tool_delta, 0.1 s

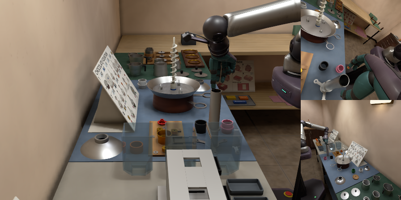R 230 388 1076, 0 100 0, 45 0 89, 65, tips 15 7 124, 24 86 125, 6 87 125, -10 40 66, -21 39 60. Base. Camera 642, 0 39 92, 100 1 0

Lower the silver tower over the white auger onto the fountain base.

R500499506500501504491t500505500i500494500m500495500r500500500l500500500 B500500500
